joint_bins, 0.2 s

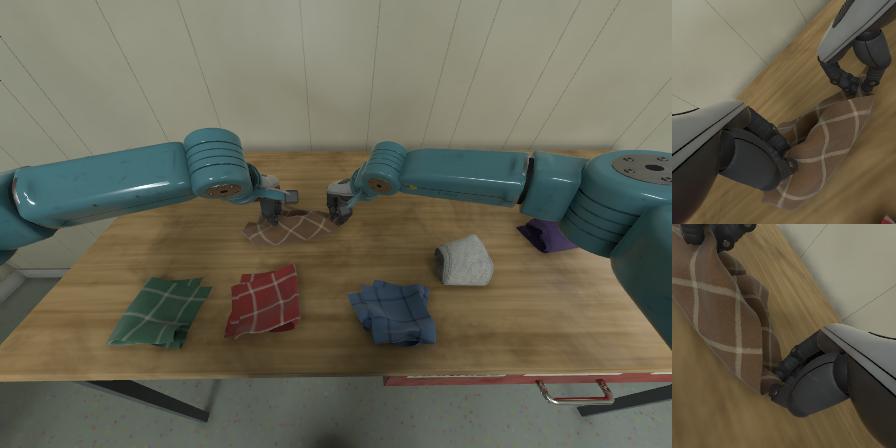R joints 104 19 -101 80 -112 47 -140, 642 -11 813, 1 1 -100, 84 55 1, 0, tips 16 43 122, 21 56 124, 4 59 123. L joints 100 38 -85 112 52 -83 75, 577 131 872, 0 -1 -100, -100 -1 0, 0, tips 16 -45 122, 21 -57 126, 4 -55 124. Torso joints 173. Base. Head 0 45. Camera 210 0 1227, 71 0 -71, 0 -100 0

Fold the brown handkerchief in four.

128 129 128 130 128 128 129 0 129 133 125 128 125 126 128 127 128 128 128 128 128 128 128 128 0 128 128 128 128 128 128 128 128 128 128 128 128 128 128 128
